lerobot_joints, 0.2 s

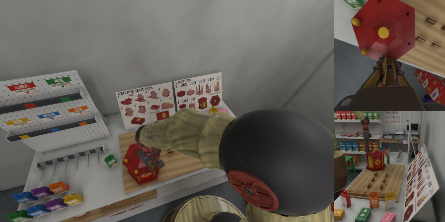R joints -36 -11 37 116 0 38 1, 341 227 211, 0 0 -100, 57 -82 0, 16. Torso joints 256. Camera 52 185 945, 66 -7 -75, -11 -99 0
{"j1.pos": -36.0, "j2.pos": -10.7, "j3.pos": 36.7, "j4.pos": 115.9, "j5.pos": 0.1, "j6.pos": 37.9, "j7.pos": 1.2, "grip.pos": 12, "t1.pos": 255.7}

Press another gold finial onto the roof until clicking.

{"j1.pos": -36.0, "j2.pos": -10.3, "j3.pos": 37.1, "j4.pos": 115.9, "j5.pos": 0.1, "j6.pos": 37.1, "j7.pos": 1.3, "grip.pos": 7, "t1.pos": 255.7}
